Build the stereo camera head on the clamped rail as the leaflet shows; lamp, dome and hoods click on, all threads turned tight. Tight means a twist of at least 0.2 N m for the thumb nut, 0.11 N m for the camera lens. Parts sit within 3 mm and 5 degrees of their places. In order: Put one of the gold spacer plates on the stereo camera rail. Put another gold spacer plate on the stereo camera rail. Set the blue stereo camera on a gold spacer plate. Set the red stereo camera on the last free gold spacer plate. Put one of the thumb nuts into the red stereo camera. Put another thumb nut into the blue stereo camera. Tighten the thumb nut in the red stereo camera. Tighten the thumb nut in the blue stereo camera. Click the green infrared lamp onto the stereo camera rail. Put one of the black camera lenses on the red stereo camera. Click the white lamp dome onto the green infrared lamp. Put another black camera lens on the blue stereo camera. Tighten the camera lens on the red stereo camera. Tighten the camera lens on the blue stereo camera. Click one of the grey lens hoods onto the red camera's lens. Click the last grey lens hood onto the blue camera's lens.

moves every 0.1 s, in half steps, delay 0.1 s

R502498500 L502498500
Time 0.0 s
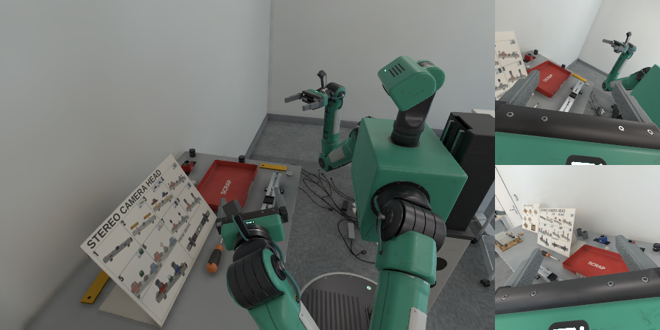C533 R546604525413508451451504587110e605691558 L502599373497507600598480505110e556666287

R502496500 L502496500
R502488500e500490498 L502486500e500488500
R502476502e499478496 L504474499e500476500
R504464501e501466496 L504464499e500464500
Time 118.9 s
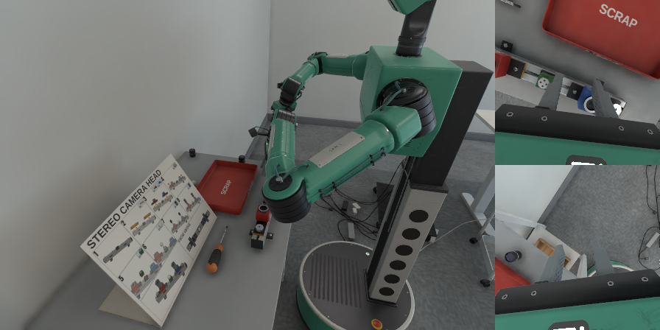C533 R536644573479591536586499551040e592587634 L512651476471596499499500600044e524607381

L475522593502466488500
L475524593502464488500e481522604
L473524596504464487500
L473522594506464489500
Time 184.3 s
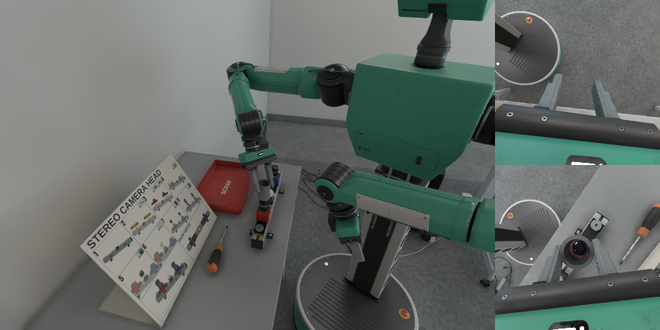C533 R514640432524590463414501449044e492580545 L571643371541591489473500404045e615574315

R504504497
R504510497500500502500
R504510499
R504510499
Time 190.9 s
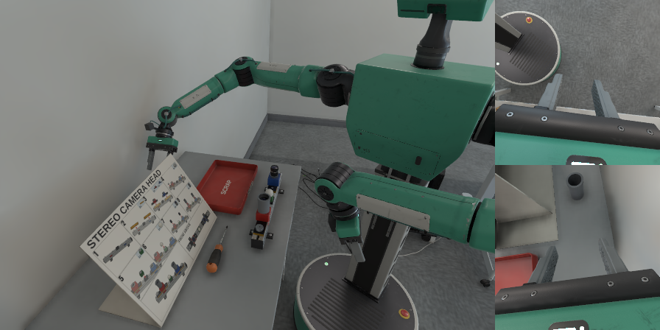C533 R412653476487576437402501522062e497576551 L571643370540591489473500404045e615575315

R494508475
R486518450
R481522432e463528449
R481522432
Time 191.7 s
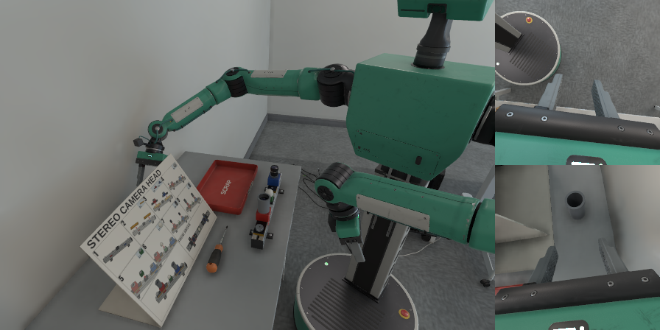C533 R406660457487576437402501522062e489583538 L571643370541591489473500404045e615574315

hold
hold
R496506474
R487516447
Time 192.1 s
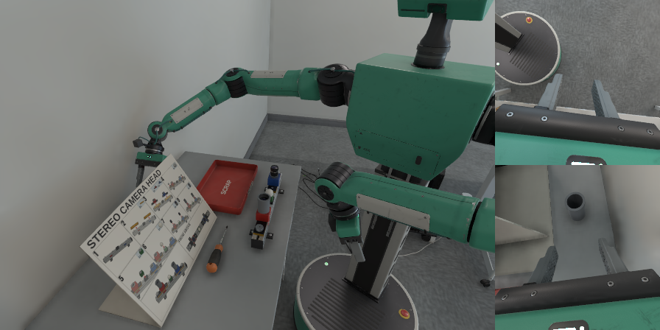C533 R406660457486576437403501522062e488584537 L571643370540591489473500404045e615574315

R481522432
R481522432
R484518440
R488512453
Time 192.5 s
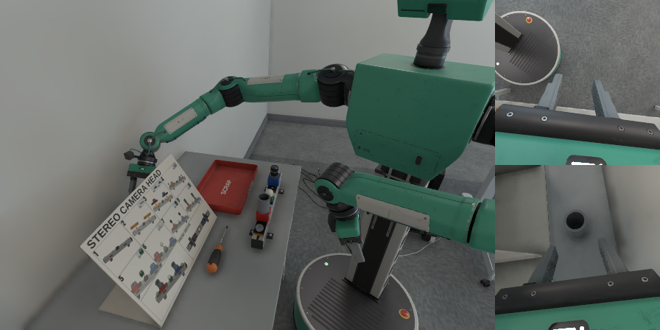C533 R401666443487576437402502522062e483589526 L571643370541591489473500404045e615574315

R496504476
R501500492
hold
hold
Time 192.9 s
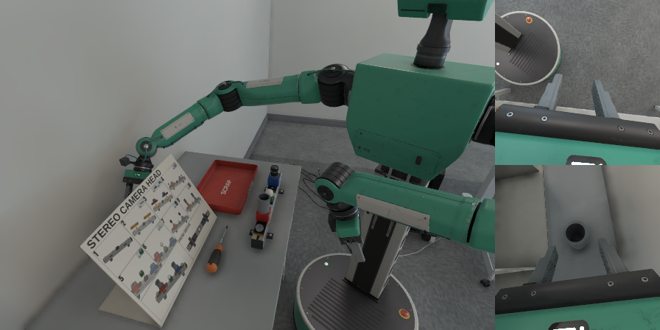C533 R400667438487576437403502522062e482592520 L571643370540591489473500404045e615574315

R501514484
R498532466
R498538460
R497534468
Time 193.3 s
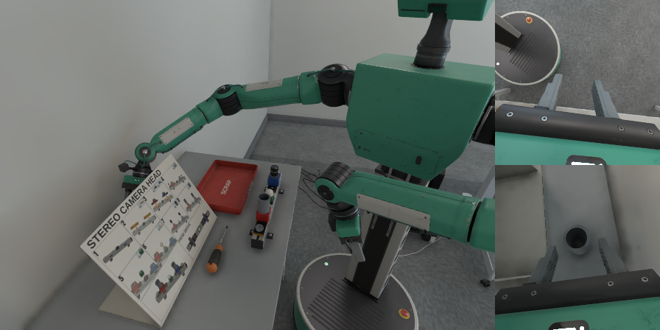C533 R399672433487576437403502522062e481594516 L571643370540591489473500404045e615574315

R498526476
R499520482
R500510490
hold
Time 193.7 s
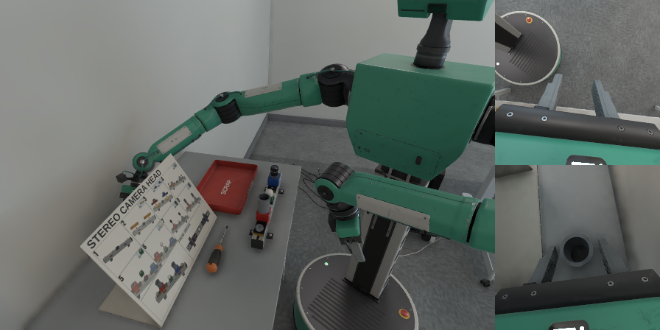C533 R398678429487576436403502522062e480599509 L571643370540591489473500404045e615574315

hold
R504494501502500500460
R504494501500500500460
R504496499500500500460
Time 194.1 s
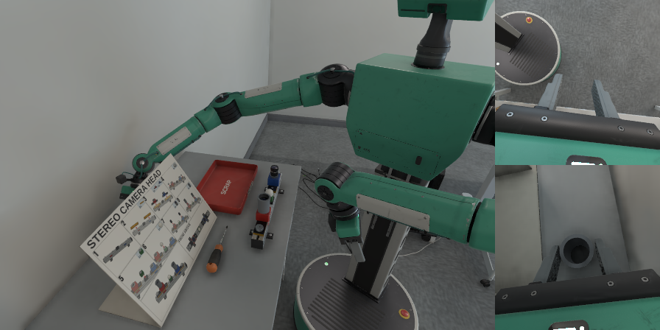C533 R398678428487577437403502522044e480599508 L571643370541591489473500404045e615574315

R504498501500500500490
R504496499500500500490
R502496500500500500490
hold
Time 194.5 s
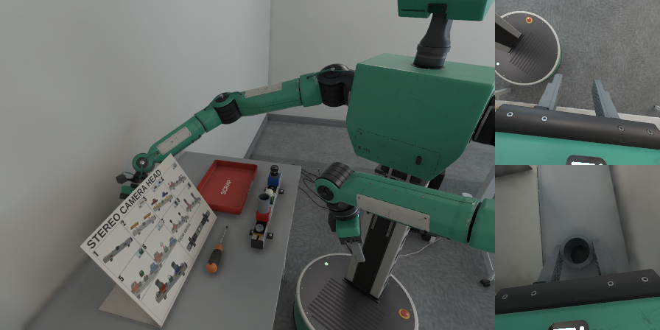C533 R398678428487576437403502522044e480599508 L571643370541591489473500404045e615574315

hold
hold
R504496501
hold
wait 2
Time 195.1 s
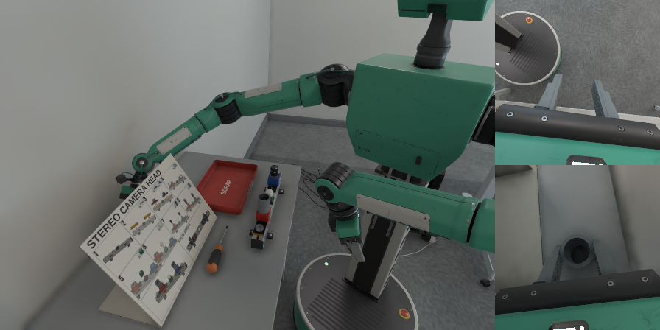C533 R398678428487576437403502522044e480599508 L571643370541591489473500404045e615574315

R506482511
R508464525
R513448540
R517442552
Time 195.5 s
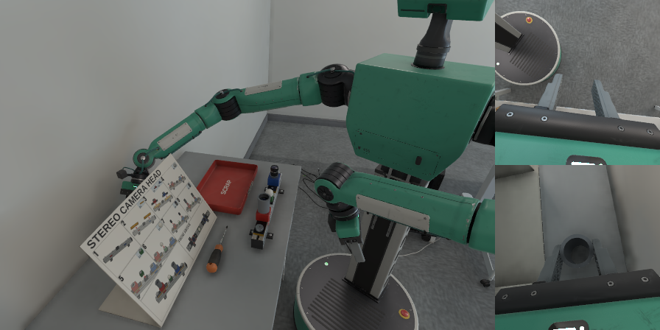C533 R399674432487576437403502523044e480597512 L571643370541591489473500404045e615574315

R520446564
R523454567
R526462573
R526468575
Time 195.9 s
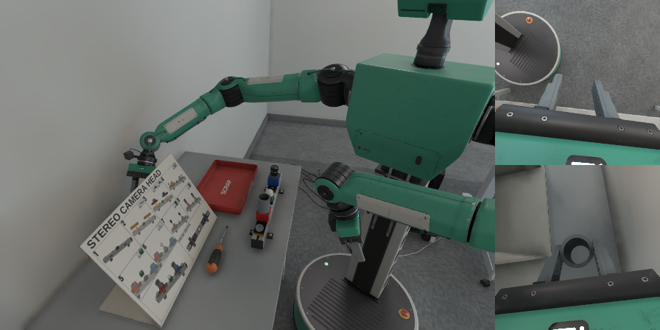C533 R403663446487577437403501522044e483589526 L571643370541591489473500404045e615574315

R527472577
R527470577
R527468577
R529472576
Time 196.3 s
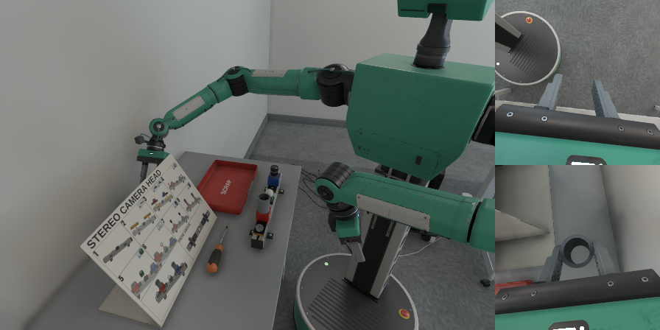C533 R407657462487576437403501522044e490583540 L571643370541591489473500404045e615574315

R525474569
R521478555
R513486530
hold
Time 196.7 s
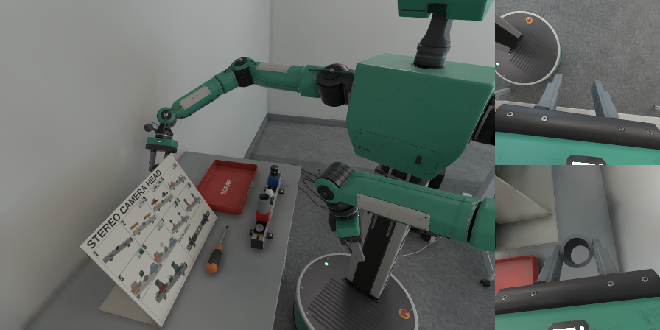C533 R412653475487576437403501522044e496576550 L571643370540591489473500404045e615574315

R502498500
hold
hold
hold
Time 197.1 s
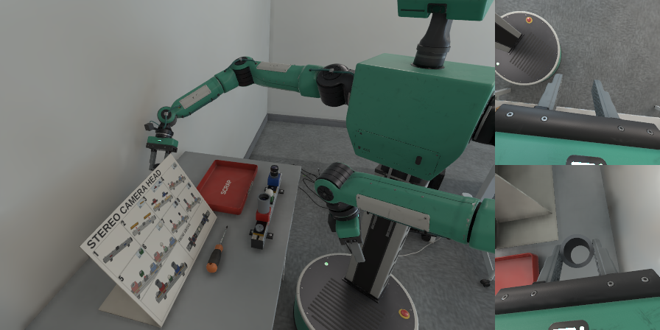C533 R412653476487576437402502522044e497576551 L571643370541591489473500404045e615574315

R504496501
R502496502
R502496502
hold
hold
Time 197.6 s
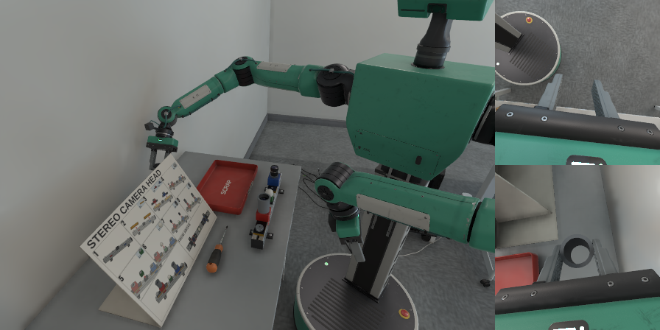C533 R412653476487576437402502522044e497576551 L571643370541591489473500404045e615574315

B498503499
B493510495
B486521489
B479532484
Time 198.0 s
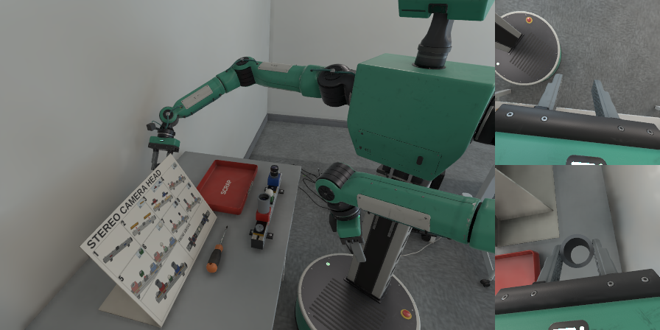C533 R414653478487577437403502523044e499576551 L573644371541591488472500404045e617574315

B473542479
B469548476
B466552474
B465553473
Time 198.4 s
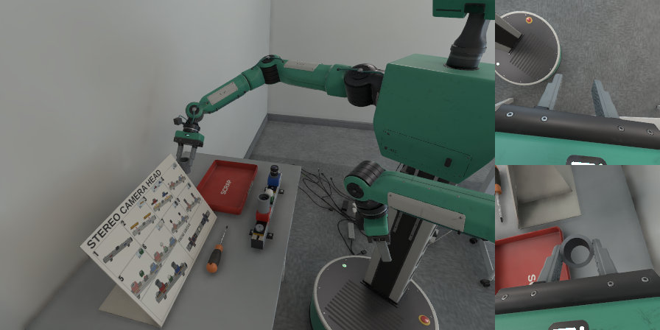C533 R439652487482576438404501529044e525575556 L590643370539591486466500406045e628574312

B467551473
B469548475
B474541479
B479532484
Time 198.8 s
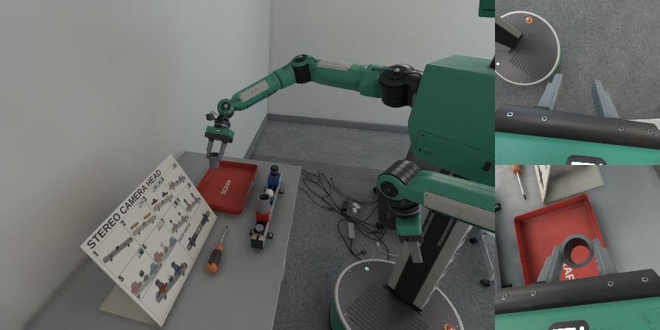C533 R467652497477576439407501536044e558576558 L608643369538591483459500409045e642574308

B486522489
B493510495
hold
hold
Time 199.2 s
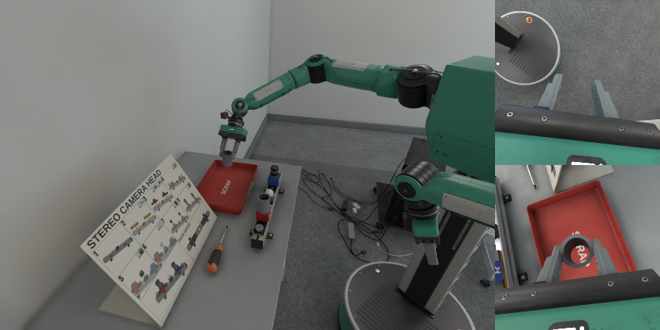C533 R477652500476576440408501539044e573576558 L615643368538591482456500410045e648575306

hold
hold
hold
hold
